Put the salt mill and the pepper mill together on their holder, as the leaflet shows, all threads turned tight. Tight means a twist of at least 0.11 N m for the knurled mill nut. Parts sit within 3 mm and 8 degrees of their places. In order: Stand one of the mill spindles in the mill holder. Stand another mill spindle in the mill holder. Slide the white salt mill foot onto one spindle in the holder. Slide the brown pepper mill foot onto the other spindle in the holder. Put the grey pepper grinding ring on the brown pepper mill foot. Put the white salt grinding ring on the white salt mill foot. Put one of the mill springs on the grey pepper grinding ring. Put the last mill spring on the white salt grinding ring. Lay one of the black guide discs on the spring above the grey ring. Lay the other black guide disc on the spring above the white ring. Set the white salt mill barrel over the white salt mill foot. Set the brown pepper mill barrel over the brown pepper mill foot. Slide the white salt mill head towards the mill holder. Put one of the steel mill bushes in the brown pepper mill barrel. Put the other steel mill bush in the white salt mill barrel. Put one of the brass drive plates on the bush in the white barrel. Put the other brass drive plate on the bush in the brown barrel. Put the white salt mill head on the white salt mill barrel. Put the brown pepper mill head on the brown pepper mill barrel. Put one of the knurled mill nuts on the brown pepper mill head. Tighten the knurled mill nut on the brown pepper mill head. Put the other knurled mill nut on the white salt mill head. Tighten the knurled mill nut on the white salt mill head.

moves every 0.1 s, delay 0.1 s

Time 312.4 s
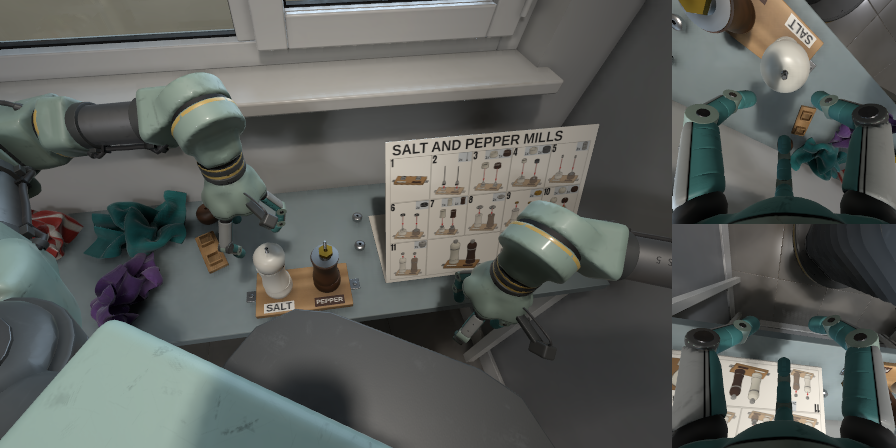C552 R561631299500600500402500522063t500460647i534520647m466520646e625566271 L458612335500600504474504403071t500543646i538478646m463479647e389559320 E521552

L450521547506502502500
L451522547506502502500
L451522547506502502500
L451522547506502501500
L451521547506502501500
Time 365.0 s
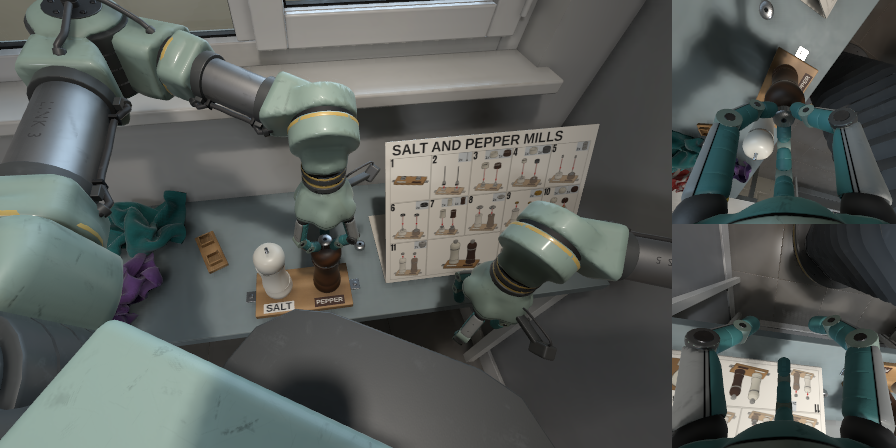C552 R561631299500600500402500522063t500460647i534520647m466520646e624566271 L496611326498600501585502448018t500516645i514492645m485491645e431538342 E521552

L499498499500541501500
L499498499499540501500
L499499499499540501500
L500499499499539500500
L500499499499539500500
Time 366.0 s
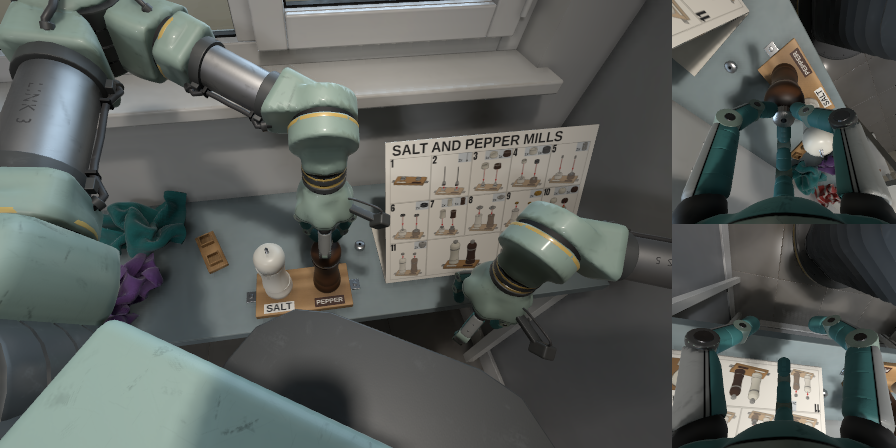C552 R561632299500600500402500522063t500460647i534520647m466520646e624566271 L496611326498600502491501400018t500516645i514492645m485491645e432530341 E521552

L499499499499539500500
L499499499499539500500
L500499499500539500500
L500498499500539501500
L500498499500538501500
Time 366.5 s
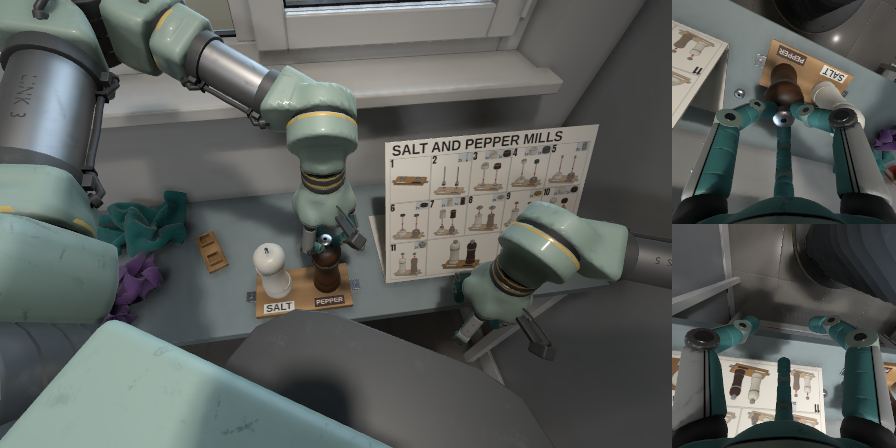C552 R561632299500600500402500522063t500460647i534520647m466520646e624566271 L496611326499600502436500423018t500516645i514492645m485491645e433527340 E521552

L500498499500532501500
L500498499500525501500
L500498498500520500500
L500499498500518500500
L500499499500513500500
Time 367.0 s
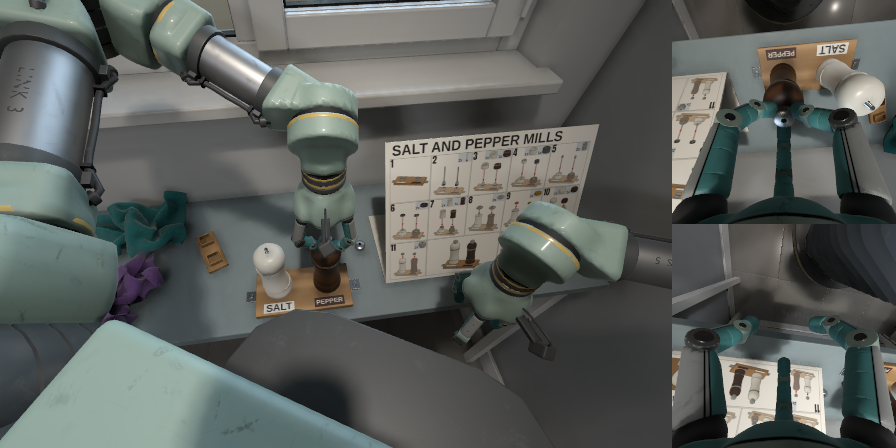C552 R561632299500600500402500522063t500460647i534520647m466520646e624566271 L496611326498600502414499449018t500516645i514492645m485491645e434525340 E521552

hold
hold
hold
hold
L499498499500498500500t500485493i481512488m520511488
L499498499500495500500t500495498i493504497m507504497
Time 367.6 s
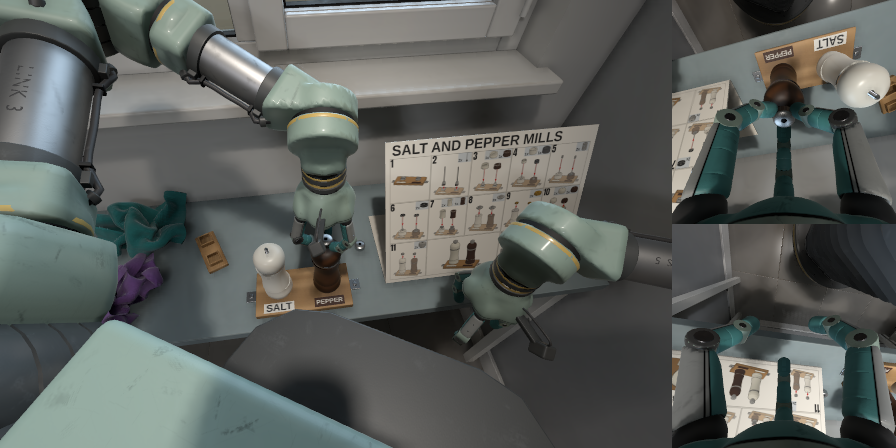C552 R561632299500600500402500522063t500460647i534520647m466520646e624566271 L496611326498600502410499457018t500516645i514492645m485491645e434525340 E521552

L499498499500489500500t500501500i501500500m499500500
L499499499500480500500t500502500i502499500m498499500
L499499499501462499500t500503500i502498500m498498500
L500499499501445499500t500504500i503498500m497498500
L500499498502433499500t500506500i506497500m495497500
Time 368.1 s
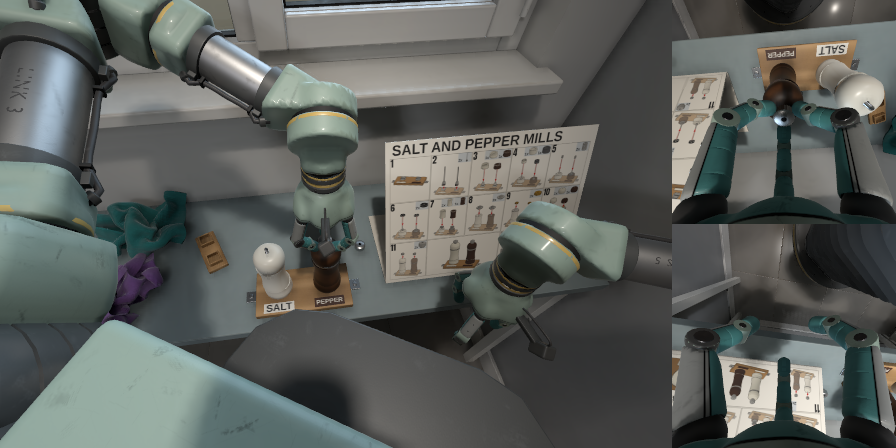C552 R561632299500600500402500522063t500460647i534520647m466520646e624566271 L496611326498600501425500434025t500520646i517490646m482490646e433527340 E521552

L500499499502428499500t500505501
L499499499501426499500t500504501i504498501m497498501
L499499499501425498500m498499501e495515502
L499499499501425498500
L500499499502425499500
